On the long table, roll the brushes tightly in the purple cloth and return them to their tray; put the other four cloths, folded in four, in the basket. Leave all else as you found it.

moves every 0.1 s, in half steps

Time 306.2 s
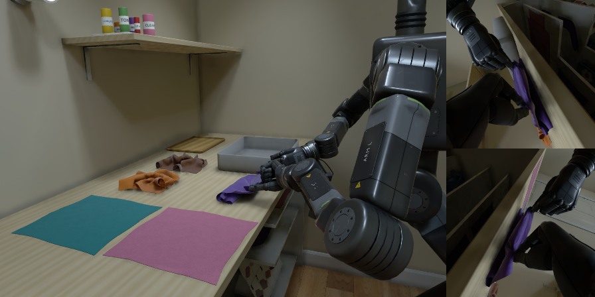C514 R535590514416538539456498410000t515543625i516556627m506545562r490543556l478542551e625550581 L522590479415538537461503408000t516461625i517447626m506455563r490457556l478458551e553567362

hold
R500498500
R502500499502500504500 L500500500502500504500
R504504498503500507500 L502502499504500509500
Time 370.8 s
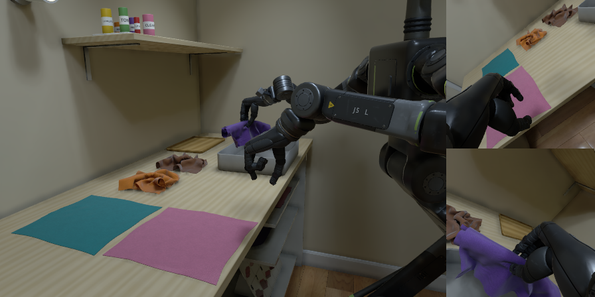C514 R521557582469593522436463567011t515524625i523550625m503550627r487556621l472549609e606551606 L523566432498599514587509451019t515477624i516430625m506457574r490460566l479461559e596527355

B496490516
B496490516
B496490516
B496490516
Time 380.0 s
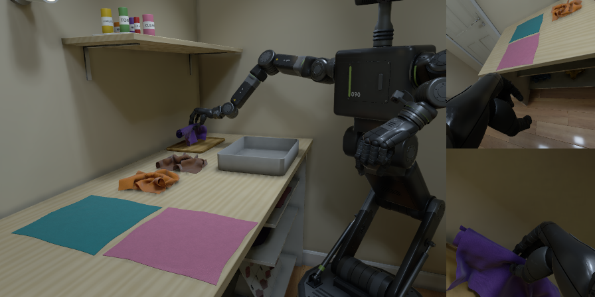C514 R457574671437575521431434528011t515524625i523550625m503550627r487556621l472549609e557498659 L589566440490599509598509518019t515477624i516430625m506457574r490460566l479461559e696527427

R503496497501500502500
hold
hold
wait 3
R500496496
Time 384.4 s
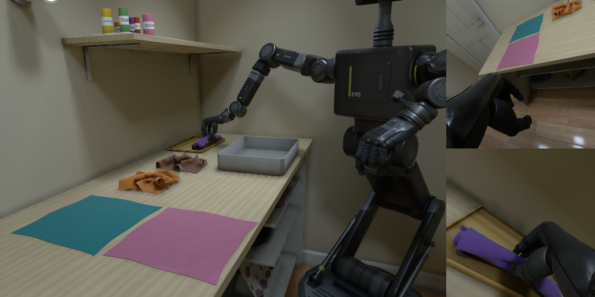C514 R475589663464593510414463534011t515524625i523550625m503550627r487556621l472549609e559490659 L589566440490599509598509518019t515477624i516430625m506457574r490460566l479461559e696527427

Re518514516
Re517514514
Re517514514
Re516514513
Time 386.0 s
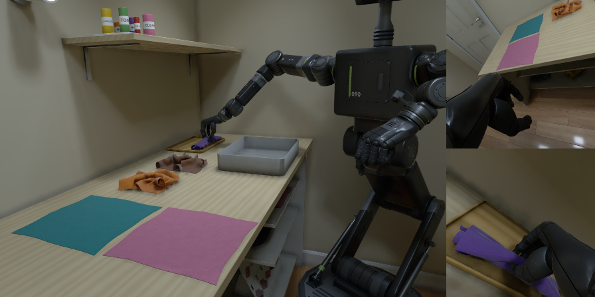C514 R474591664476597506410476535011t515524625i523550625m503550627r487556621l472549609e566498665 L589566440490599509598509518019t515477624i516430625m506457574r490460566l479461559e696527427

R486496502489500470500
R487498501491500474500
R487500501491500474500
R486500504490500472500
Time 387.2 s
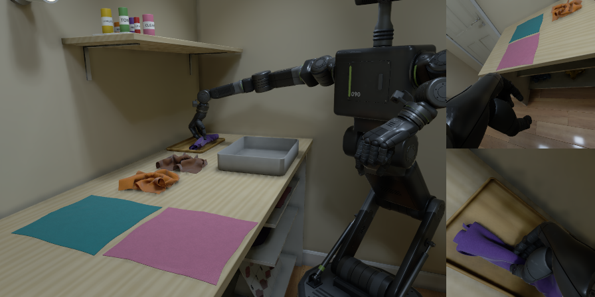C514 R469593666536592483415540533011t515524625i523550625m503550627r487556621l472549609e546521649 L589566440490599509598509518019t515477624i516430625m506457574r490460566l479461559e696527427

R498504496495500485500
hold
hold
hold
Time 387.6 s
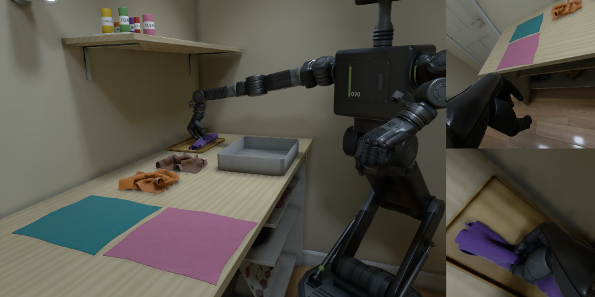C514 R468593665543588481417547532011t515524625i523550625m503550627r487556621l472549609e539524640 L589566440490599509598508518019t515477624i516430625m506457574r490460566l479461559e696527427

R503496501
hold
hold
hold
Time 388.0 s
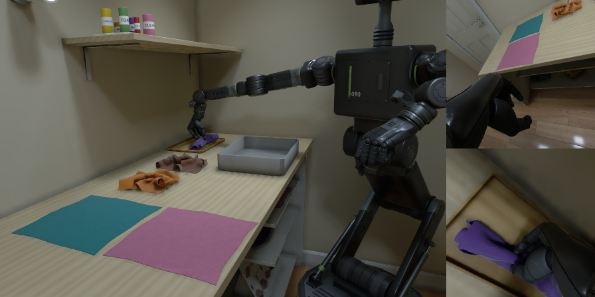C514 R468593666542588481417547532011t515524625i523550625m503550627r487556621l472549609e539524640 L589566440490599509598508518019t515477624i516430625m506457574r490460566l479461559e696527427

R502498499t501517496i498492497m501495497l500501501
Rt501511498i498501500m501503499r500505501l498507501
Rt501502499i500514501m500516500r500509500l498519501
R501498497499500498500t501497499i501520500m500519499r500514500l500521500
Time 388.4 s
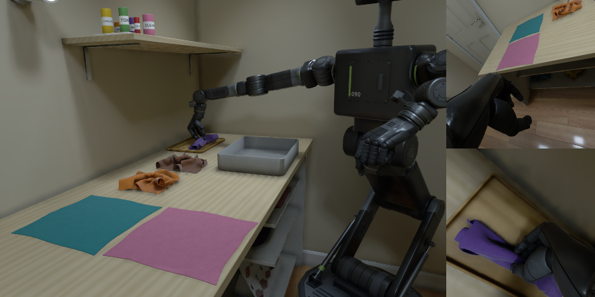C514 R469593666542589481417546532013t515527625i522554626m504555626r487560622l471557610e540524641 L589566440490599509598509518019t515477624i516430625m506457574r490460566l479461559e696527427

Rt500494500i500518500r500509500l502517499
Ri498515499m501512499r500508500l502508499
Rt500498500i498505499m501512499l501504499
Ri499501500m501505500l500502500
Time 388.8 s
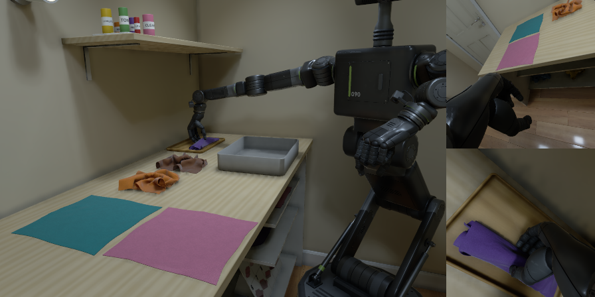C514 R469593666543588480418547532037t515521625i521574625m504573625r487572621l472573609e538524639 L589566440490599509598508518019t515477624i516430625m506457574r490460566l479461559e696527427

Ri500498500m500500501
Rm500497501
hold
hold
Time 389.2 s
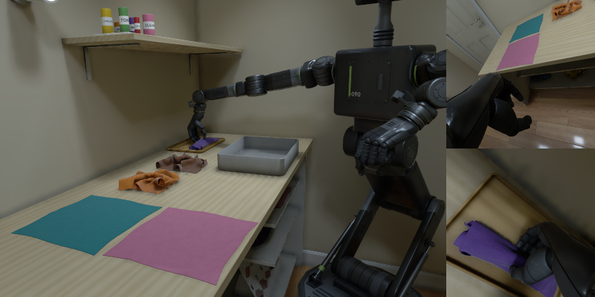C514 R469593666543588480418547532036t515521624i521572625m504573625r487572621l472575609e538524639 L589566440490599509598508518019t515477624i516430625m506457574r490460566l479461559e696527427

hold
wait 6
R503498501
hold
hold
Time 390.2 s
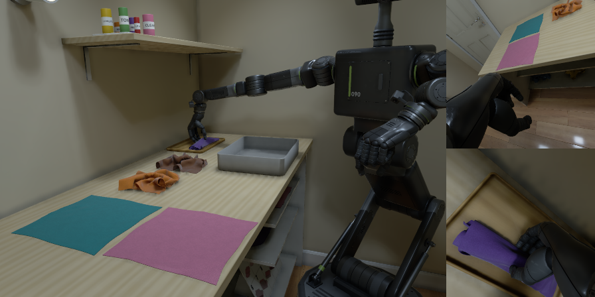C514 R469593666543588480418547532036t515521624i521572625m504573625r487572621l472575609e538524639 L589566440490599509598508518019t515477624i516430625m506457574r490460566l479461559e696527427

hold
R501482497
R503468497
R506458498
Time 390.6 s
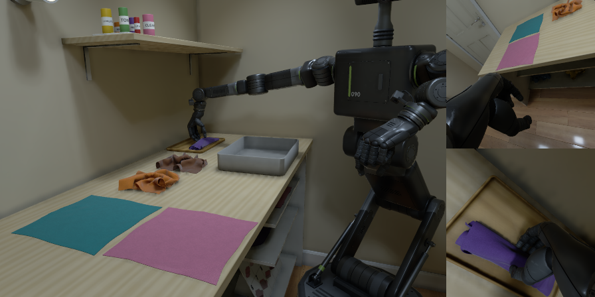C514 R469590666543588481418547532036t515521624i521572625m504573625r487573621l472575609e540523641 L589566440490599509598508518019t515477624i516430625m506457574r490460566l479461559e696527427

R509454496
R514452492498500496500
R520452487497498493500
R525454483493496488500
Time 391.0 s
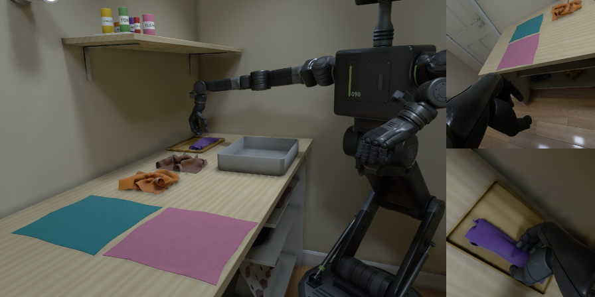C514 R472580664546586480419550531036t515521624i521572625m504573625r487573621l472575609e544518648 L589566440490599509598509518019t515477624i516430625m506457574r490460566l479461559e696527427

R529454481490496482500
R528458479488496477500
R527462477488494477500
R527466477488494477500
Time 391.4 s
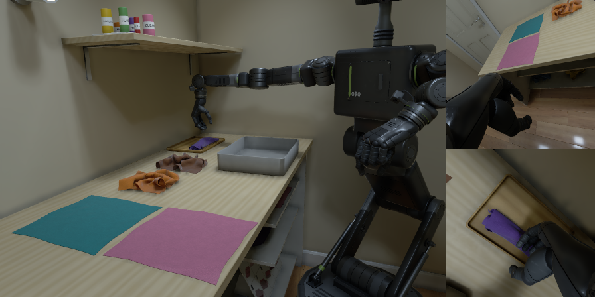C514 R478572660559577475426564523036t515521624i521572625m504573625r487573621l472575609e542517646 L589566440490599509598508518019t515477624i516430625m506457574r490460566l479461559e696527427

R527468482489496479500
R525470483489496481500
R521474484491496484500
R512484488
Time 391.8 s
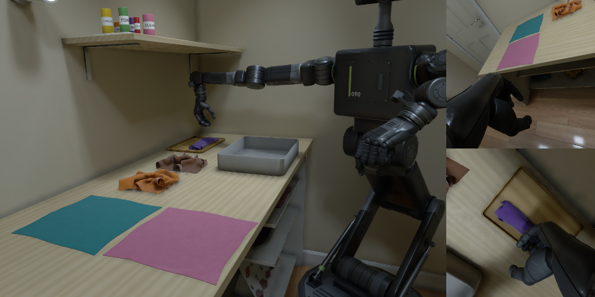C514 R483567657568567471434574517036t515521624i521572625m504573625r487573621l472575609e538515640 L589566440490599509598508518019t515477624i516430625m506457574r490460566l479461559e696527427

R507492495
hold
hold
hold
Rt500499500i500502500m500499500
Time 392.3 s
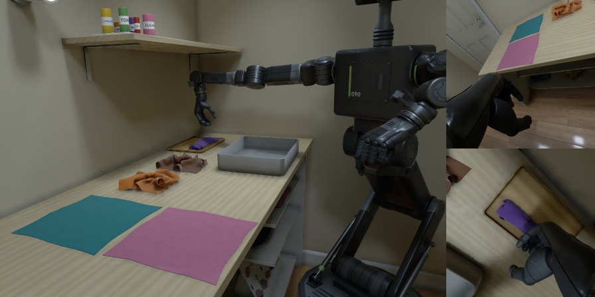C514 R483566657569567472435574517036t515521624i521572625m504573625r487573621l472575609e538515640 L589566440490599509598509518019t515477624i516430625m506457574r490460566l479461559e696527427

Rt500492502i499510502m500490494r500495498l501499500
Rt500480502i497522502m501478479r501481487l503485496
Rt500474500i495524500m502473459r502470467l506468481
Rt500476497i496521496m501482461r503474454l506468463
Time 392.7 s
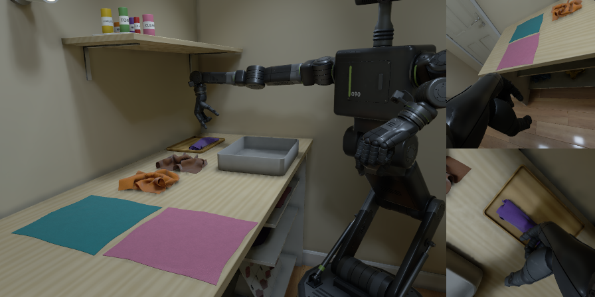C514 R483566657569567472435574517054t515502626i518594627m505549602r488551605l474556603e538515640 L589566440490599509598508518019t515477624i516430625m506457574r490460566l479461559e696527427

Rm500494474r502489462l505483458
Rt500493498m501499490l501496471
Rm500501495l500500490
Rr500500498l500500498
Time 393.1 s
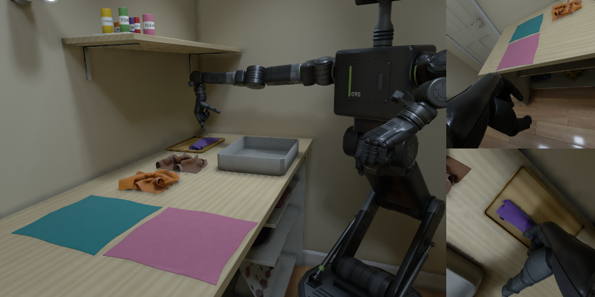C514 R483566657569567472435574517071t515488623i516605624m506543576r490540568l479539561e538515640 L589566440490599509598509518019t515477624i516430625m506457574r490460566l479461559e696527427

R504498494t500505501i499494501r500500498l500500498
R510496483502498504500t500511501i499489501
R519492472503496507500t500512501i500488501
R522490466503496507500t500512500i500492499
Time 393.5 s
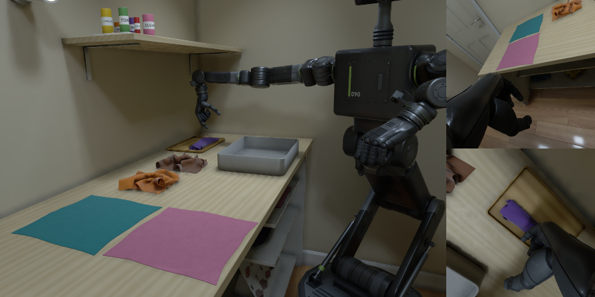C514 R484566654567569474433572517055t515498624i515593626m506544574r490540566l479539560e544515648 L589566440490599509598508518019t515477624i516430625m506457574r490460566l479461559e696527427

R526488458502494510500t500512500i500491499
R531488445501494513500t500512500i500489500
R538488436502494514500t500512500i500488500
R542490432502492514500t500501500i500497500
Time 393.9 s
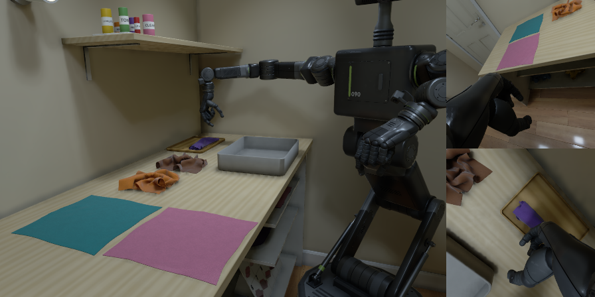C514 R491564643562576479426565515032t515514624i515579625m506544574r490540566l479539560e556506659 L589566440490599509598508518019t515477624i516430625m506457574r490460566l479461559e696527427

R543490429502492514500t500504500i500495500m500500499r500500499l500501499
R544488426502492514500t500500499i500497500m501500500r499500500l500501500
R544488424504492514500t500503500i500495500e534454514
R544490420504490514500t500504500m500500501r500500501
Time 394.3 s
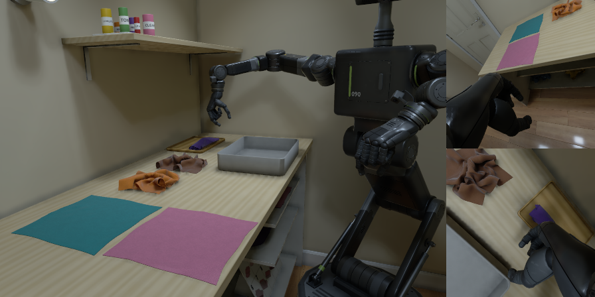C514 R499563631556581484419558512030t515515624i515576625m507544574r490540566l479540559e564495663 L589566440490599509598509518019t515477624i516430625m506457574r490460566l479461559e696527427

R544492416501488513500t500502500i500498500
R542494412501486513500t501506499i501493499m500500499r500500499l500500499
R541494408500486511500t500501500i500499500m500499500r500501500l500499500
R540496402501486508500t500504500i500496500m500500499r500500499l500500499
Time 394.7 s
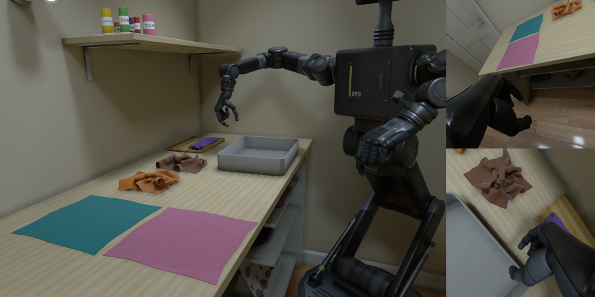C514 R508562613550586490414550505022t515520624i516571625m506544574r490540565l478539559e567492664 L590566440490599509598509518019t515477624i516430625m506457574r490460566l479461559e696527427

R541498399501484506500t499499501i499504501m500500501r500500501l501500500
R541498397501484506500i500503500
R541500393500482504500t500499500
R538502392499482503500
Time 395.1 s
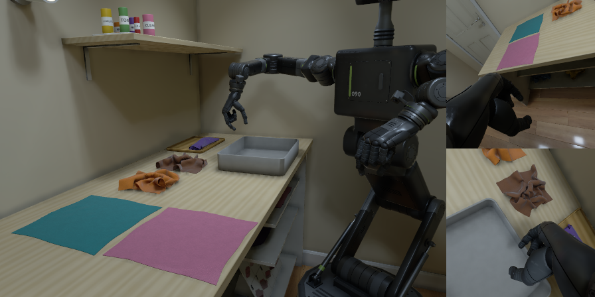C514 R517562590546589497411546494024t515519624i515574625m506544574r490540566l479539559e560499661 L590566440490599509598509518019t515477624i516430625m506457574r490460566l479461559e696527427

R537502390498480501500
R536502391498480501500
R537504388498480501500
R537504388498480501500
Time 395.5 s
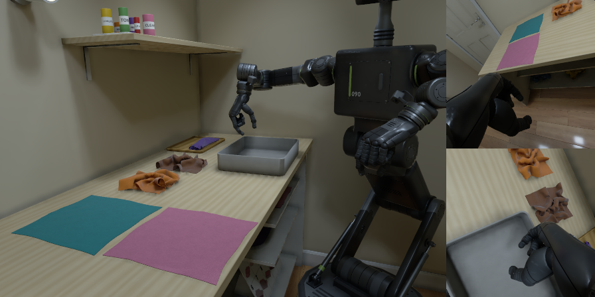C514 R523563571546589501412545482024t515520624i515574625m506544574r490540566l479539559e546518650 L589566440490599509598509518019t515477624i516430625m506457574r490460566l479461559e696527427

R537504390500480500500e437578401
R538504392501482502500
R535502395499482503500
R536502397498482501500
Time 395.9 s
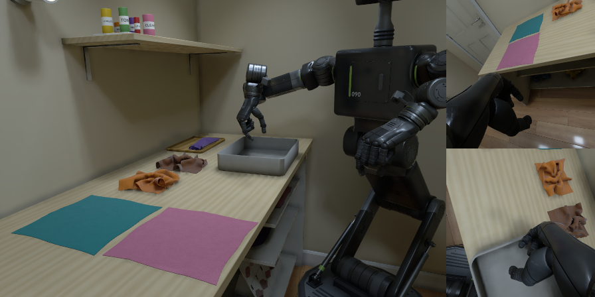C514 R532564547544590508416544469024t515520624i515574625m506544574r490540566l479539559e535533629 L589566440490599509598508518019t515477624i516430625m506457574r490460566l479461559e695527427

R534502402498482501500e464514402
R533504405500482500500e468498407
R531502410498484501500e474490411
R532502412498484501500e482494412
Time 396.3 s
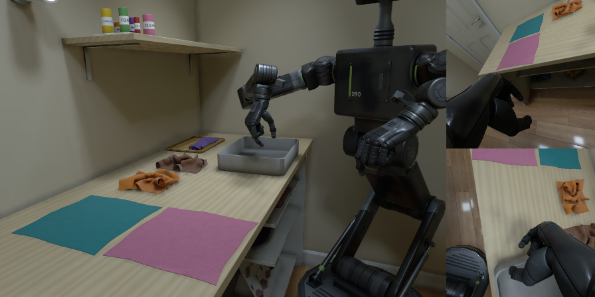C514 R538565527542590513420544459024t515520624i515574625m506544574r490540566l479539559e529534609 L589566440490599509598509518019t515477624i516430625m506457574r490460566l479461559e696527427

R530502417498486501500e488500416
R529502420498486501500
R526502425498486501500
R525502428498486501500
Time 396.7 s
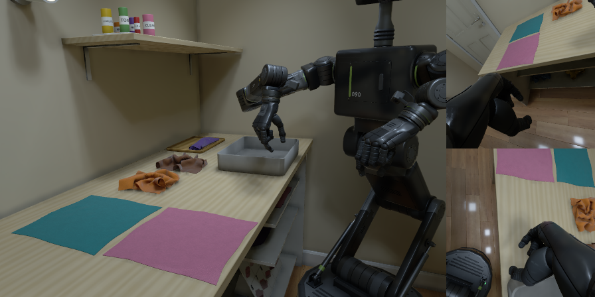C514 R544565511540590517424543451024t515520624i515574625m506544574r490540566l479539559e527535592 L589566440490599509598508518019t515477624i516430625m506457574r490460566l479461559e695527427

R524502431498488501500
R525502432498488501500
R524500435498488501500
R523500438499488503500
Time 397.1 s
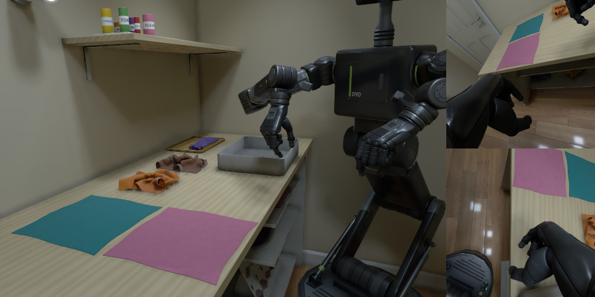C514 R549566497538590520429543444024t515520624i515574625m506544574r490540566l479539559e529535577 L589566440490599509598508518019t515477624i516430625m506457574r490460566l479461559e696527427

R517500453499492503500
R508500479498496501500
hold
hold
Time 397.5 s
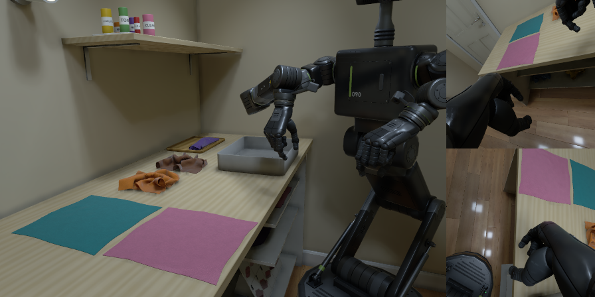C514 R550566492537590521430542442024t515520624i515574625m506544574r490540566l479539559e530535571 L589566440490599509598508518019t515477624i516430625m506457574r490460566l479461559e695527427

hold
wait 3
R500498504
hold
hold
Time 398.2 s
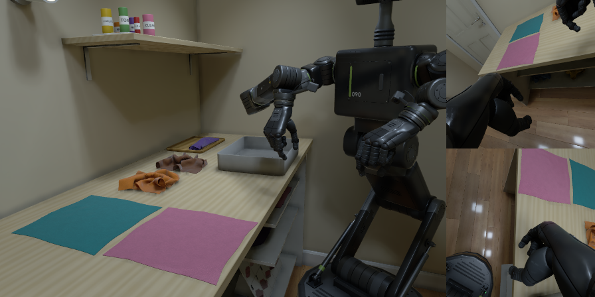C514 R550566492537591521430542442024t515520624i515574625m506544574r490540566l479539559e530535571 L589566440490599509598508518019t515477624i516430625m506457574r490460566l479461559e695527427

hold
hold
B502504496
B505509490
B508516484
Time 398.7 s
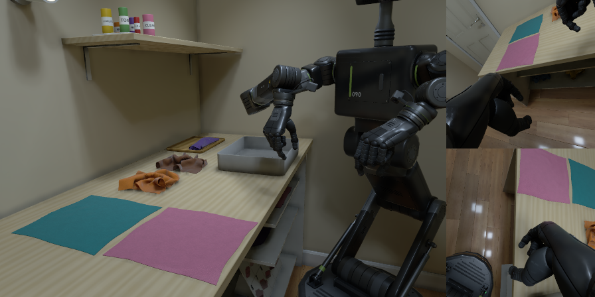C514 R550566493537591520429542443024t515520624i515574625m506544574r490540566l479539559e531535571 L588566439490599509598509516019t515477624i516430625m506457574r490460566l479461559e694527424

R501500497 B511523478
B515529471
B518534465
B521539460
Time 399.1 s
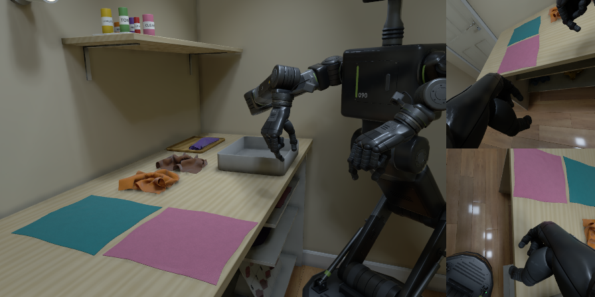C514 R547566487539591517425542449024t515520624i515574625m506544574r490540566l479539559e534535567 L581566431491599510599509508019t515477624i516430625m506457574r490460566l479461559e685527407

B523544455
B526548450
B528552446
B530555444
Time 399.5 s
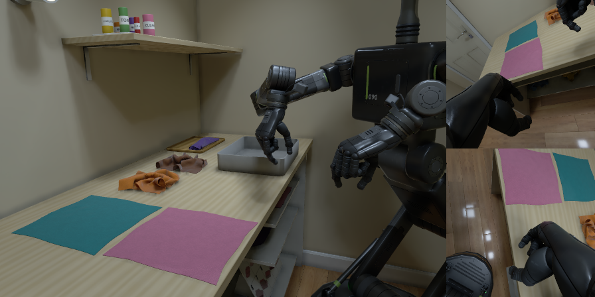C514 R542566480541591512419542459024t515520624i515574625m506544574r490540566l479539559e540535559 L569566420492599511600509496019t515477624i516430625m506457574r490460566l479461559e667527380

B533559440
B534560438
B535562435
B536563434
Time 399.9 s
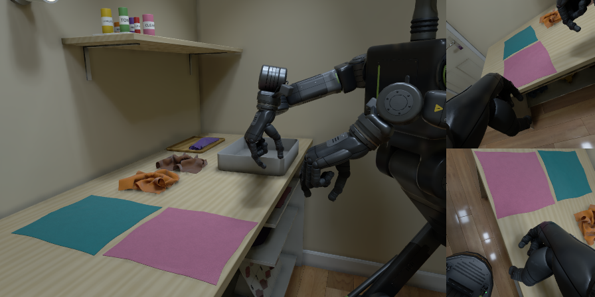C514 R532566469542591503412542476024t515520624i515574625m506544574r490540566l479539559e545535548 L546566404494599513597509476019t515477624i516430625m506457574r490460566l479461559e637527349

B536564433
B535563434
B535562435
B535561437
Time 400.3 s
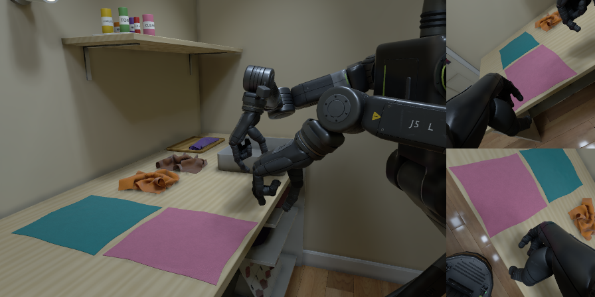C514 R521566462542591496410542491024t515520624i515574625m506544574r490540566l479539559e549535537 L524566396497599513591509459019t515477624i516430625m506457574r490460566l479461559e599527323

B533558439
B531556442
B529554445
B527550449
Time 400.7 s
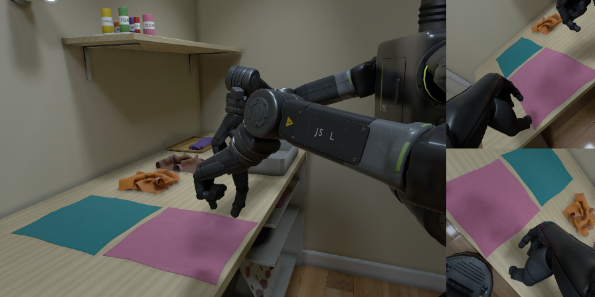C514 R508566456541591488410542510024t515520624i515574625m506544574r490540566l479539559e550535525 L497566391500599514581508442019t515477624i516430625m506457574r490460566l479461559e562527306

B524545453
B522540458
B519535464
B516530470
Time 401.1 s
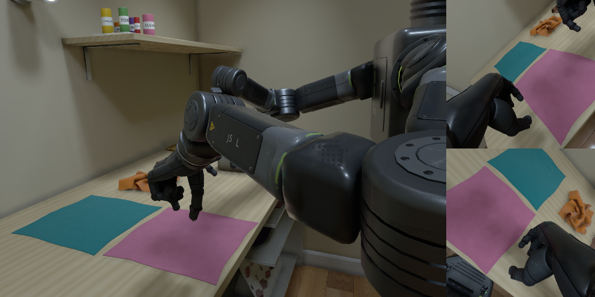C514 R499566454539591483411542520024t515520624i515574625m506544574r490540566l479539559e549535517 L482567390501599514574508433019t515477624i516430625m506457574r490460566l479461559e533527298

B512524475
B509518481
B506512488
hold
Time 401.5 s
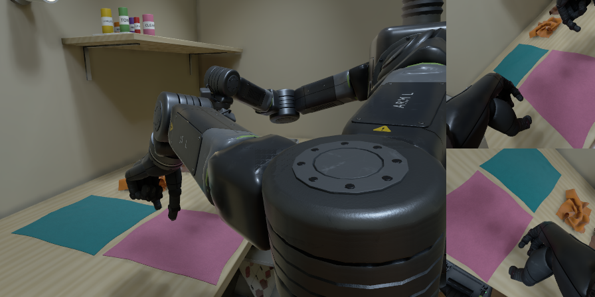C514 R494566453538591480413542526024t515520624i515574625m506544574r490540566l479539559e549535514 L472566391502599514569508428019t515477624i516430625m506457574r490460566l479461559e520527296

hold
hold
hold
hold
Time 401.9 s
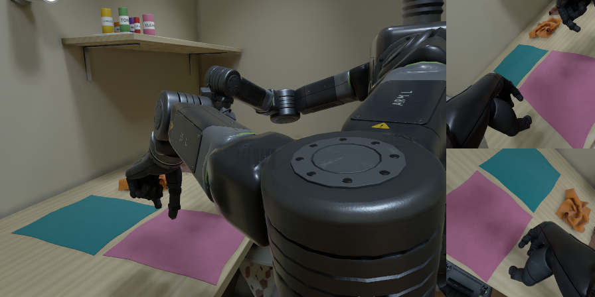C514 R495566453538591480413542526024t515520624i515574625m506544574r490540566l479539559e549535513 L472566391502599514569509428019t515477624i516430625m506457574r490460566l479461559e520527296

hold
hold
hold
hold
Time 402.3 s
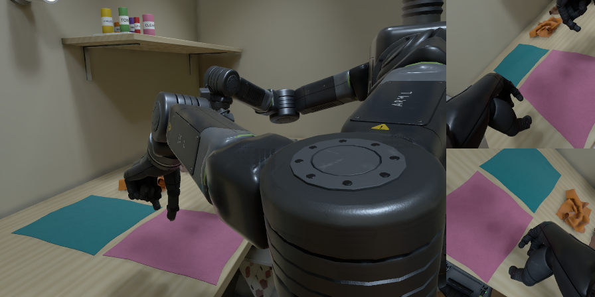C514 R494566453538591480413542526024t515520624i515574625m506544574r490540566l479539559e549535513 L472566391502599514569508428019t515477624i516430625m506457574r490460566l479461559e520527296

R501508502 L501508506496494495500t500504500i500496500
R497520503499500498500 L496520511489490490500
R495530504 L491528515485486485500
R494532507499502498500 L489530516484484483500
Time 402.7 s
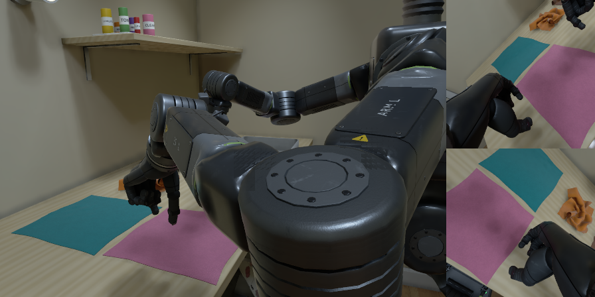C514 R494569453538590480413543526024t515520624i515574625m506544574r490540566l479539559e549536513 L471569392506599509572502431024t515480624i516426625m506457574r490460566l479461559e516531300

R494534507499502498500 L490534517483482481500
R494536507500502496500 L491536519483482481500
R493540505 L491538519480482480500
R492542506499500498500 L488540518480480478500
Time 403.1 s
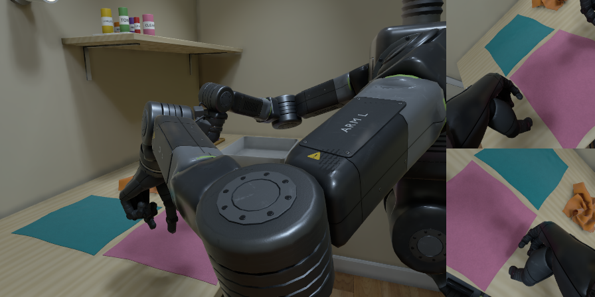C514 R492578454541589480415545527024t515520624i515574625m506544574r490540566l479539559e550539512 L469578395521598498580481443025t515481624i516426625m506457574r490460566l479461559e509537310

R492540508499500498500 L488540518480480478500
R494538507498502496500 L489538520480480480500
R493534505 L491534519481482482500
R493532505499500498500 L494532516482484484500
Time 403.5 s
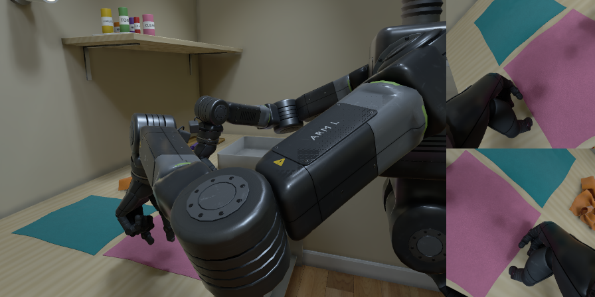C514 R490586456542588479416547527024t515520624i515574625m506544574r490540566l479539559e550543510 L467586399537592489583462458025t515481624i516426625m506457574r490460566l479461559e503542323

R495530504499500498500 L493530514485486485500
R497528503 L494528511488488488500
R499530503 L497530508492492492500
R501532502 L501532502
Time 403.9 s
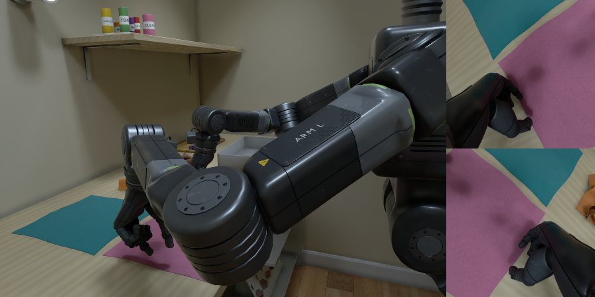C514 R489592456544587478417548527024t515520624i515574625m506544574r490540566l479539559e551545509 L466592401546587485582451469025t515481624i516426625m506457574r490460566l479461559e500544331

R503530501 L502530499
R503524501 L503524501
R504522500 L503522501i499498501
R506524499501500497500i499505501 L504524500
